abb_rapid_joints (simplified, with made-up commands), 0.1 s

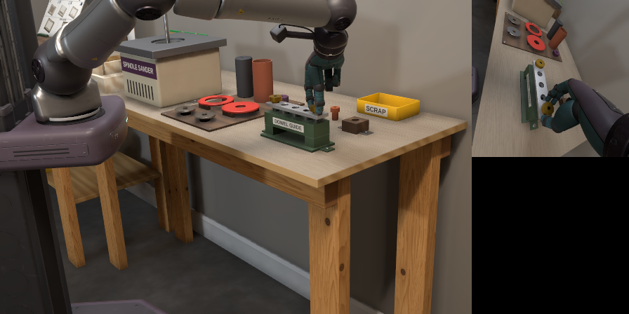R joints 46 64 70 77 -22 69 -80, 576 19 93, 0 0 -100, -4 100 0, 31, tips 15 24 125, 24 69 125, 6 70 125, -10 40 67, -22 39 60. Torso joints 560. Base. Camera 411 -1158 421, -1 94 -34, 100 -1 -6
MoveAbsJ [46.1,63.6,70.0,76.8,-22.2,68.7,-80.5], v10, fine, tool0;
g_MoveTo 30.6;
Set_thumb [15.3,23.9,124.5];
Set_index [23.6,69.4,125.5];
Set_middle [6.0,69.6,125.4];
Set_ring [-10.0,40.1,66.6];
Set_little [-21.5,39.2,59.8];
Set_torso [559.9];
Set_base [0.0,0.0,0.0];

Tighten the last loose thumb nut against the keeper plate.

MoveAbsJ [46.1,63.6,70.0,76.8,-22.2,68.6,-80.4], v10, fine, tool0;
g_MoveTo 10.6;
Set_thumb [15.3,29.9,124.5];
Set_index [23.6,63.2,125.5];
Set_middle [6.0,63.5,125.4];
Set_ring [-10.0,40.1,66.7];
Set_little [-21.1,38.6,60.0];
Set_base [0.0,-0.3,0.0];
